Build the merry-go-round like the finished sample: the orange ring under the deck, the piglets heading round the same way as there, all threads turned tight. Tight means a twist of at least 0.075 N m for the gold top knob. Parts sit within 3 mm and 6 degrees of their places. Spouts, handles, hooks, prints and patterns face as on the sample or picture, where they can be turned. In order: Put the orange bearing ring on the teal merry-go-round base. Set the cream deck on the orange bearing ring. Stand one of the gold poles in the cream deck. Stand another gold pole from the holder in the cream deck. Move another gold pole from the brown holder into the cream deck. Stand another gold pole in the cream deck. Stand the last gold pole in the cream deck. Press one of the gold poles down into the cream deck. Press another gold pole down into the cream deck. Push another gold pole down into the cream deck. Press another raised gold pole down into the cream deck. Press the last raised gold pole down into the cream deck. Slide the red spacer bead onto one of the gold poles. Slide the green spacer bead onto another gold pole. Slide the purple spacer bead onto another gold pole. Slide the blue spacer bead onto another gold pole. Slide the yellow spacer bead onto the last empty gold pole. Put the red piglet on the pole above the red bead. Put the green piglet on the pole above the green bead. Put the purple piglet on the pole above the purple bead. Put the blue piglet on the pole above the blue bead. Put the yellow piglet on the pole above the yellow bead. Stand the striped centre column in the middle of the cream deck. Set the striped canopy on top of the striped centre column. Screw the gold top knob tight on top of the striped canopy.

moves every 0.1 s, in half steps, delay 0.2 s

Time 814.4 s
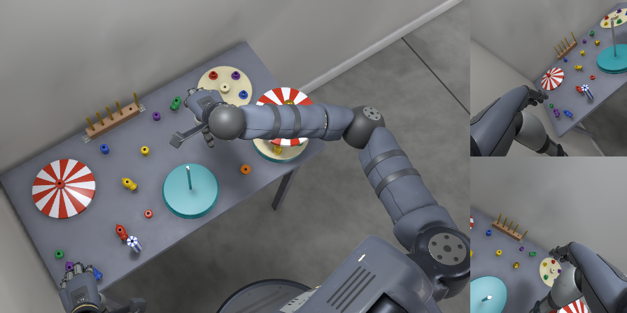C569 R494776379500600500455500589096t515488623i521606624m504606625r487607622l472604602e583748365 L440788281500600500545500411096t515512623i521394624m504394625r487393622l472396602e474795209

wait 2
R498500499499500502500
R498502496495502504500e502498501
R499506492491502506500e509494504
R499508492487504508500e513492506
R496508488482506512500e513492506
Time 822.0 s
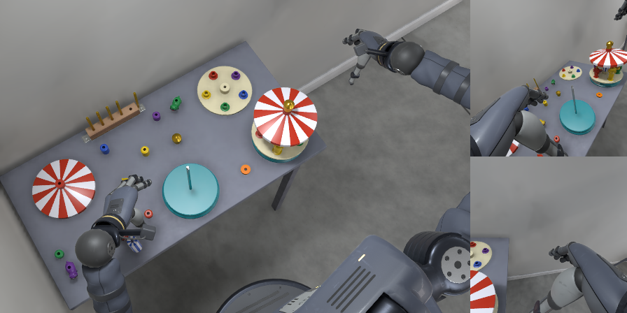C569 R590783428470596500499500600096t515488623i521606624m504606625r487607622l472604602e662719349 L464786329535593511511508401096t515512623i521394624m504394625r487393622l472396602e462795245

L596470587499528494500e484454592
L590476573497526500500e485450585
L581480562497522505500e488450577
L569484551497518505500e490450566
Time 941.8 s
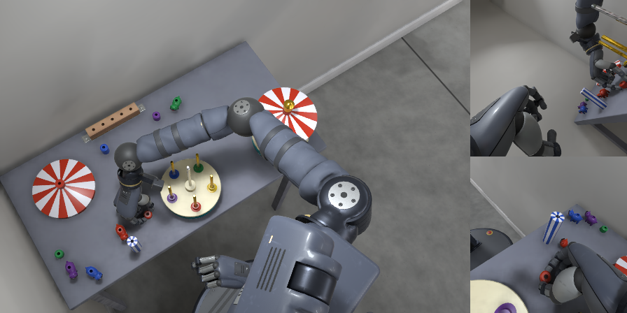C569 R456848341536593499446520418007t515531624i516564625m506543573r490540565l478540559e522776383 L495819296421560485562575476025t516481607i517425607m506457574r490460566l479461559e526827221

Rm500500497r500500497l501501498
Rm500500497l501500498
Rm500500497r500500497l500500498
R500500503
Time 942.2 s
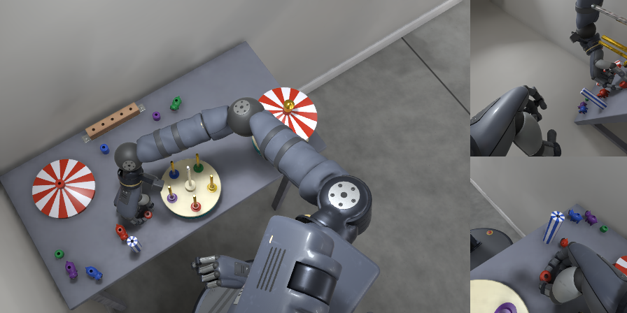C569 R456848341536593499446520418007t515531624i516564625m507544569r490540561l479540556e522776383 L495819296421560485562575476025t516481607i517425607m506457574r490460566l479461559e526827221

R500482503m500500497r500501497l500500498
R502458501500496500500
R501430498500486500500t500507498i501492498m500500497l500501498
R501410498500478500500t500503499i501495499m500501498r499501499e490452508
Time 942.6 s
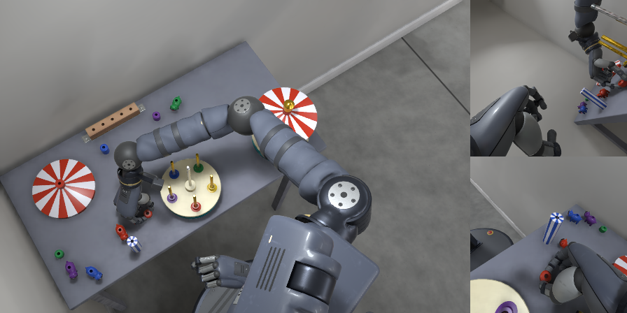C569 R457845341537593499446521418007t515532624i515564625m507544566r491540558l479540554e522775383 L494819296421560485562575476025t516481607i517425607m506457574r490460566l479461559e526827221

R508400499499472502500m500501500r499502500e493448510
R519400501497468500500t500504499e498448510
R537410504498468499500t500505499m500500502r500501501l500500501
R550422506498472499500t501507499i501493499m500500501
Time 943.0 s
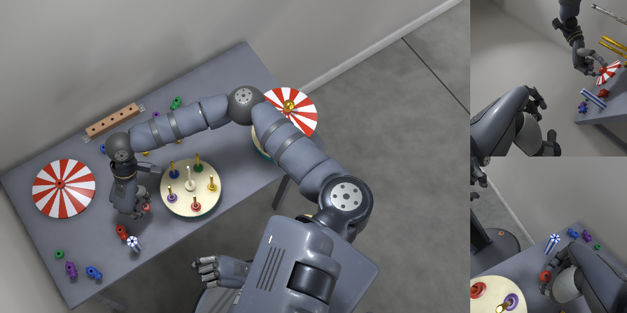C569 R458826341535593505461520410008t515531624i516564625m507544564r490542557l478541552e521766386 L494819296421560485562575476025t516481607i517425607m506457574r490460566l479461559e526827221

R561436507497472500500t501508498i501492498m500500499r500500499l500501500
R569446507497472500500t501509498i501491497l500501499
R577462508498474499500t501510497i501489496
R579478509498474499500t501511497i501488496m500501499r500501499l500500499e545484527
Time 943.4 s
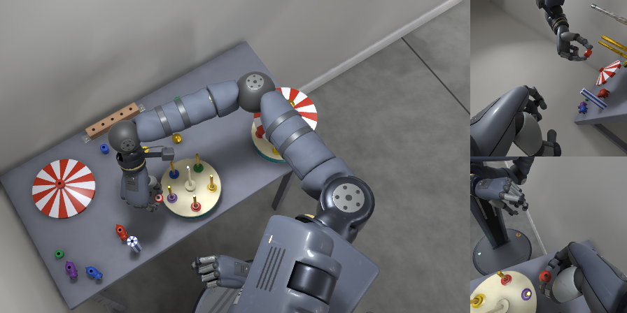C569 R467811342533594511480518404008t515531624i516564625m507544565r490543558l478541553e526758390 L495819296421560485562575476025t516481607i517425607m506457574r490460566l479461559e526827221

R575496509498478499500i502489497
R563506505498482499500
R541512504500488497500r500500499
R520514502500494497500t501509497i501491497
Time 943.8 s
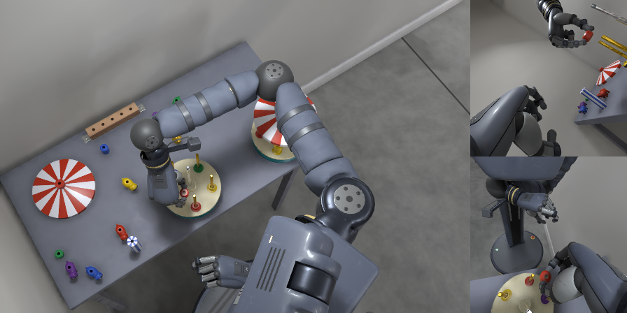C569 R485806344530594516500517402008t515531624i515563625m507545563r490543556l478542551e536755396 L495819296421560485562575476025t516481607i517425607m506457574r490460566l479461559e526827221

R507510500498498499500t500505499i500494499
Rt500504499i500496499m500499501r500500501
Rm500499502r500499502l501500501
Rt501504499
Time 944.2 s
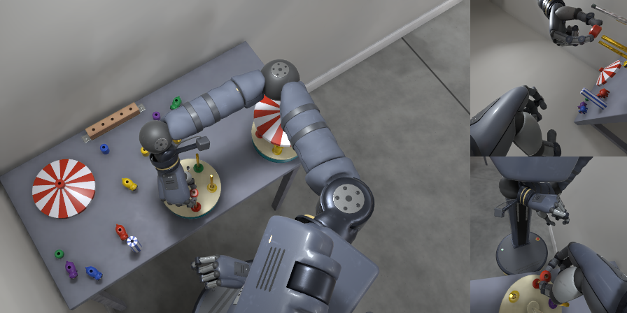C569 R490808345530594517504517402008t515531624i515564625m507545563r490543556l478542551e540756398 L495819296421560485562575476025t516481607i517425607m506457574r490460566l479461559e526827222

Rm500500502l501499502
R500502500497500498500
R500504500492500497500
R500506500492500497500
